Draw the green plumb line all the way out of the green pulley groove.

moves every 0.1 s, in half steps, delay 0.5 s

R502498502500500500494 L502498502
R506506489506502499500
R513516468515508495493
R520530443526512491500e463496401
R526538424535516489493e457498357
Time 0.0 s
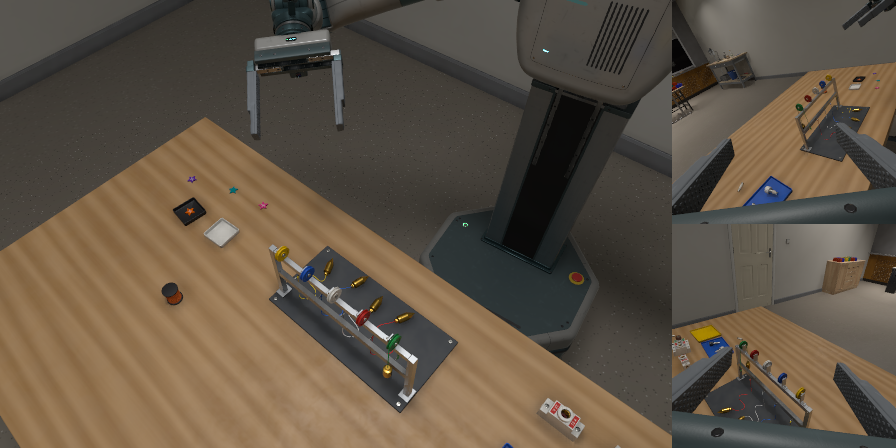C553 R473641402504534406400508498128e475666536 L604648322404527498503518598128e733667367

R530544412539518488500e461502329
R533546409544520486492
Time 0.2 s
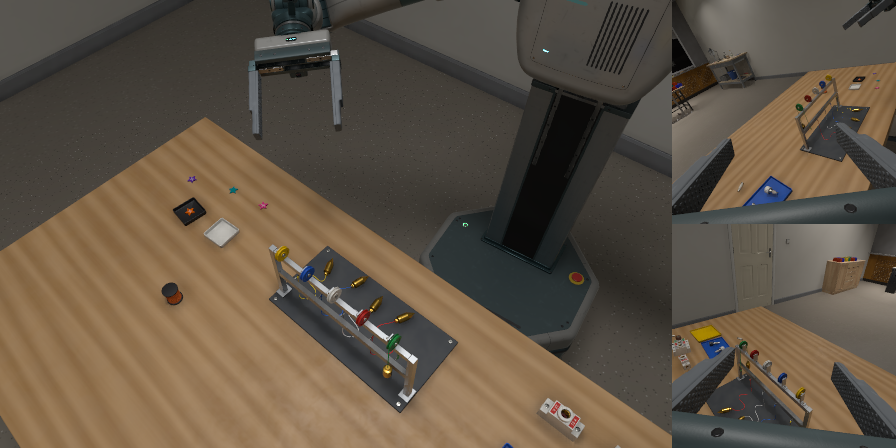C553 R473641402504534406400508498122e475666536 L604648322404527498503518598128e733667366

R535546409544520486500
R535544409546522487493
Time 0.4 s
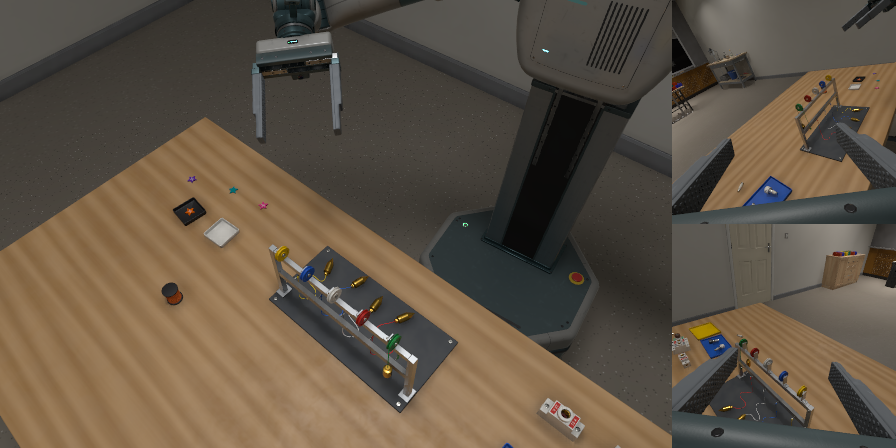C553 R474643400503537407400509500115e474666534 L604648322404527498503519598128e733667366

R537544409546520487500
R537544409546520487492
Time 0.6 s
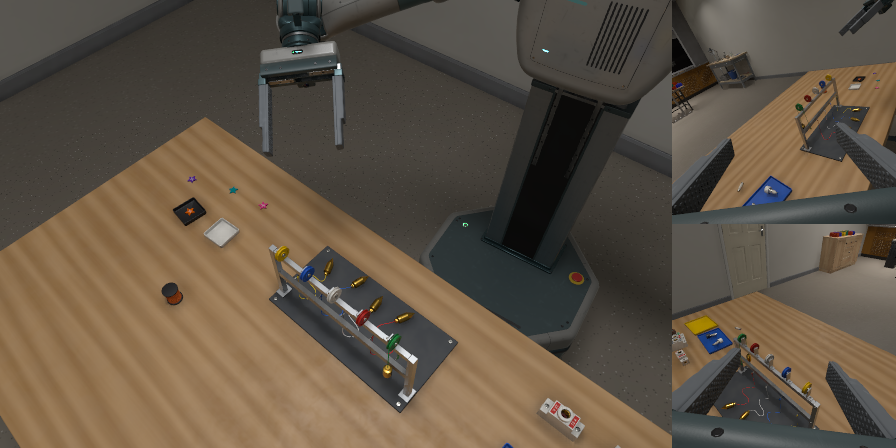C553 R476646394501546411401512505108e471666525 L604648322404527498503518598128e733667366

R539544410544520486500
R538544412543520488493e522452339
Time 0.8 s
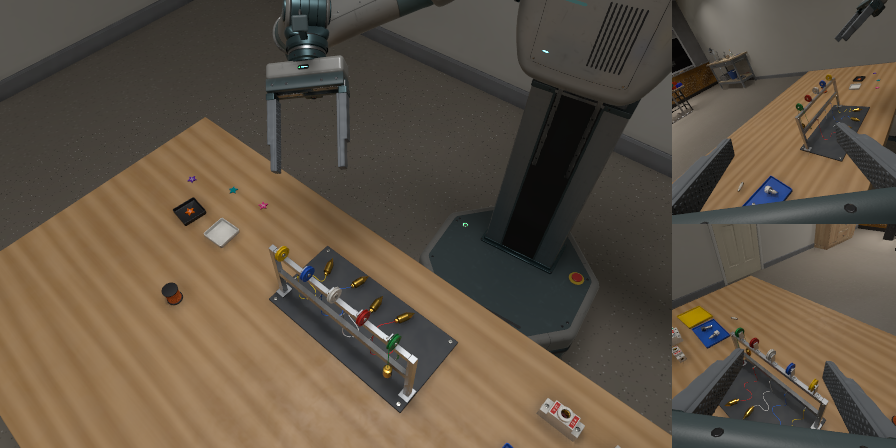C553 R478650386499556417402515512100e468666511 L604648322404527498503518598128e733667366

R538544412543520488500e519430355
R538542414545520489492e519416363
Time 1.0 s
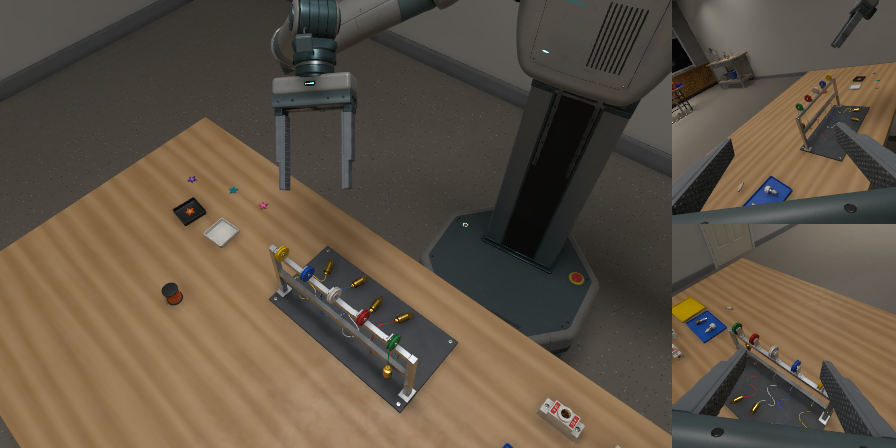C553 R481654379497565424403517519093e467665497 L604648322404527498503518598128e733667366

R538542414546520487500e527412367
R538542414544522486492e537412369
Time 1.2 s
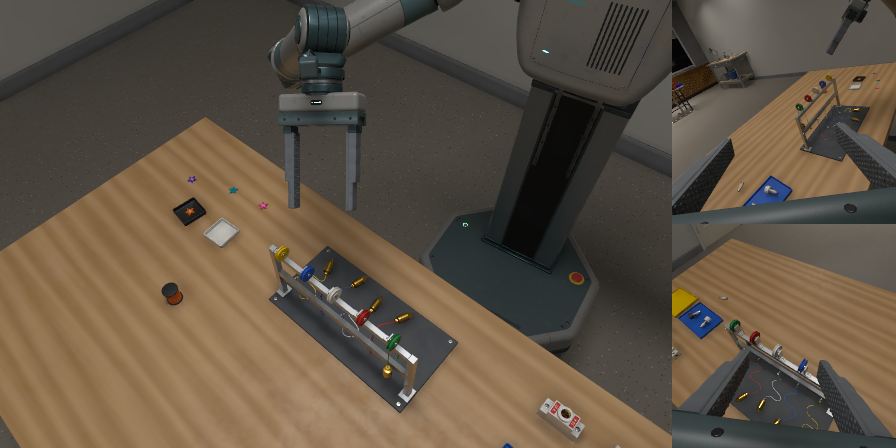C553 R483658372496574433405518526085e467663483 L604648322404527498503518598128e733667367

R538542414544522486500e549416369
R538540414542522486493e561416368
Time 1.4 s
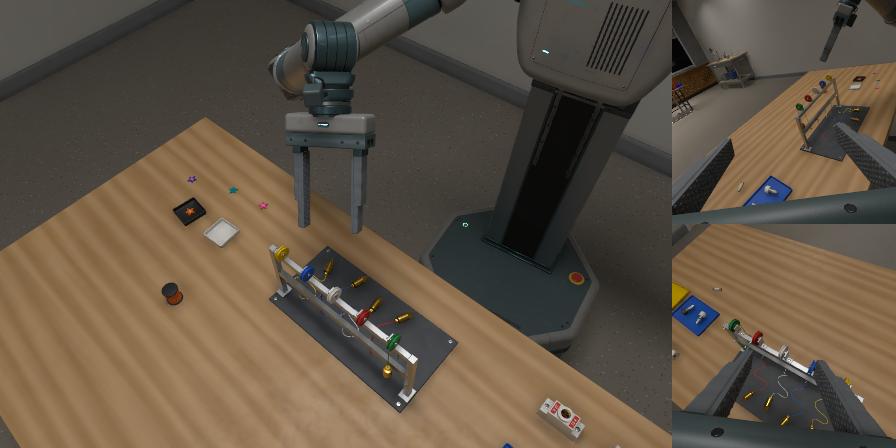C553 R486661365495581442407518533078e469660470 L605648322404527498503518598128e733667367

R537538416542520486500e576420366
R535536415541520488500
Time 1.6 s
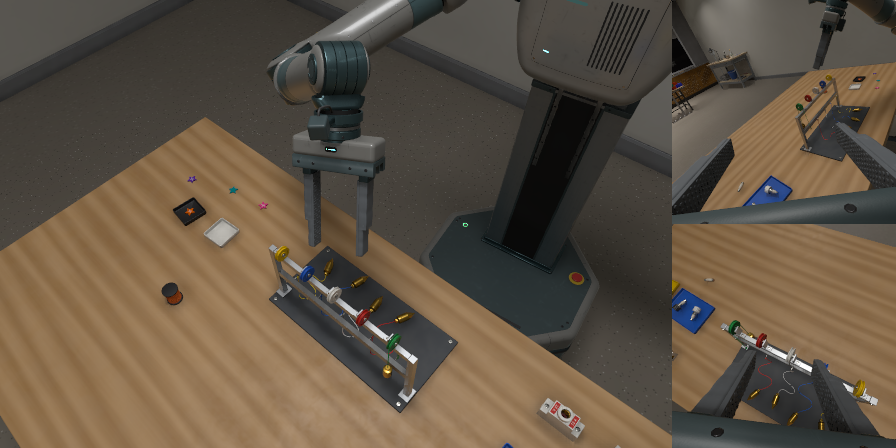C553 R489665358495588452410517540070e470654460 L605648322404527498503518598128e733667367

R534534421539518488493
R533530429535516489500
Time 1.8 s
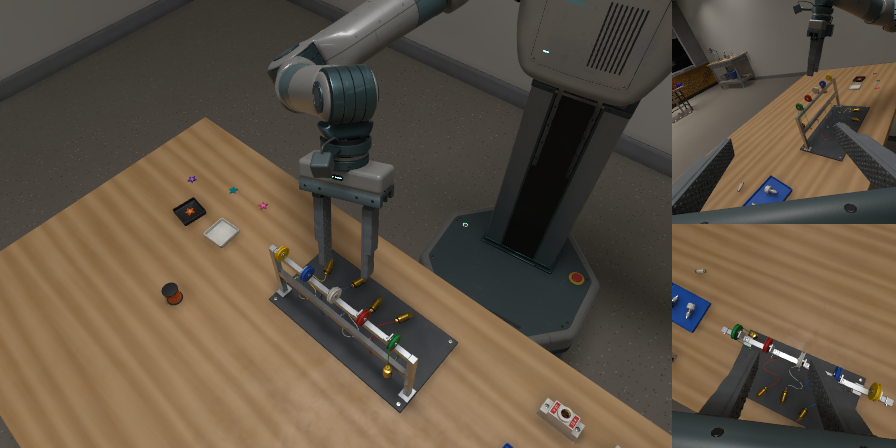C553 R492668351496593464413515547062e472647450 L605648322404527498503518598128e733667367

R531526439529514489497
R527522448524512493500
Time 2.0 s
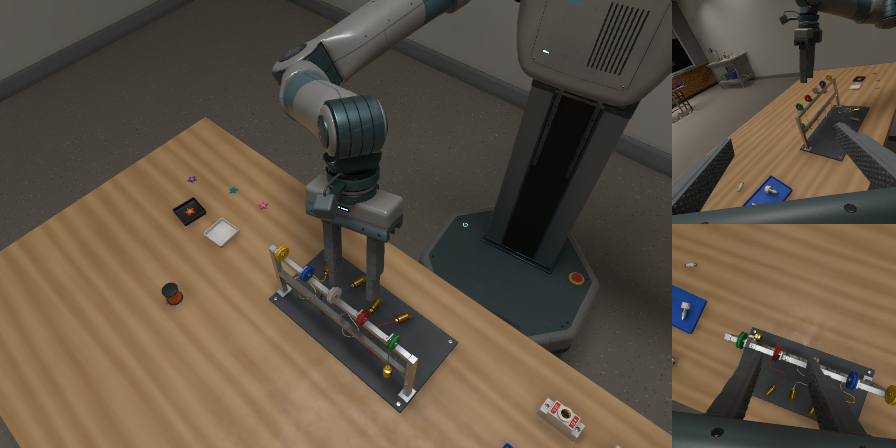C553 R495672344498597475416512553055e476641440 L605648322404527498503518598128e733667367

R523520458520510494500
R516514473513508496500
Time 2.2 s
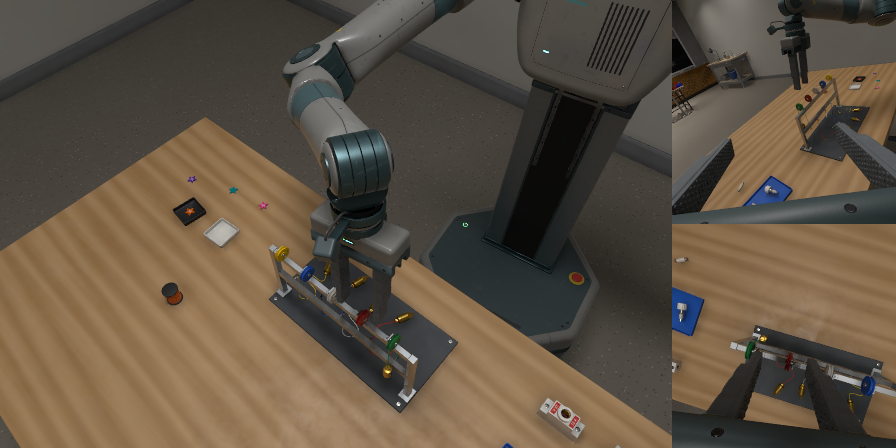C553 R498675338501599487419508559048e482635430 L605648322404527498503518598128e733667367

R511508486
R505504497502502500500
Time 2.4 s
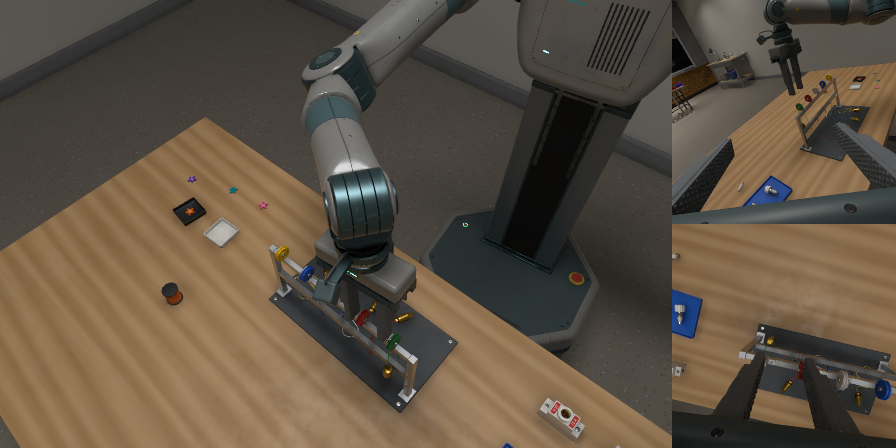C553 R500677332504600497422505563045e491630419 L605648322404527498503518598128e733667367

hold
hold
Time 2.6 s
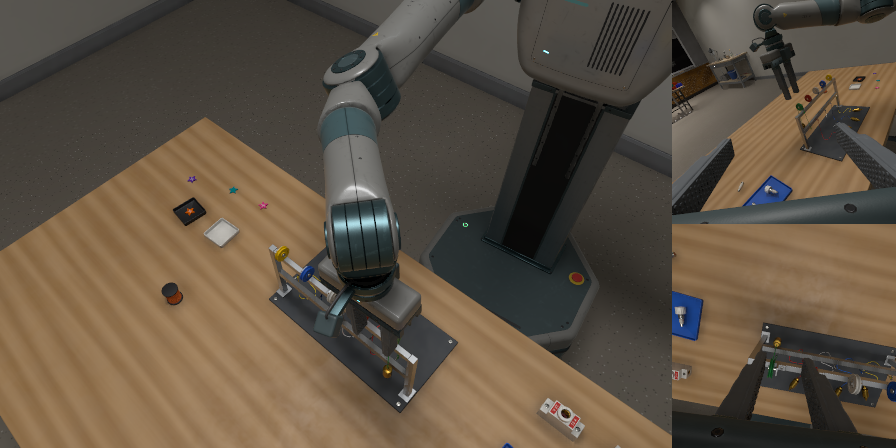C553 R502679328506600503425502566045e500627411 L605648322404527498503518598128e733667367

hold
R503528507500500500495
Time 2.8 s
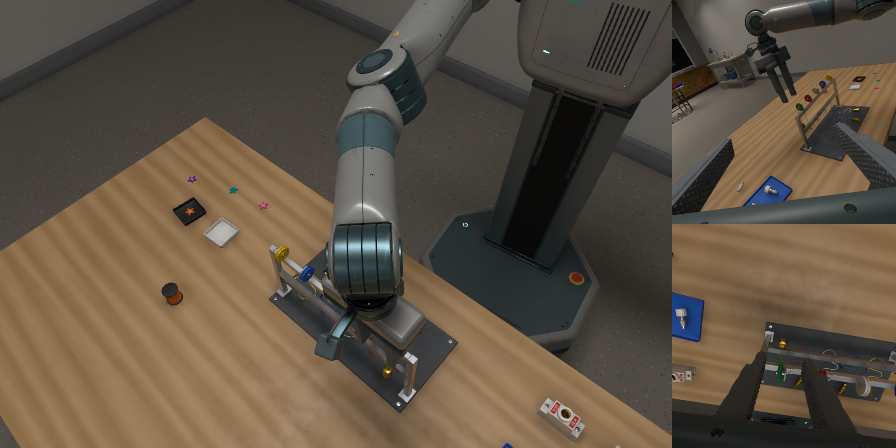C553 R503680325507599507426500567045e510622405 L605648322404527498503518598128e733667367

R504562511500500500491
R505602515
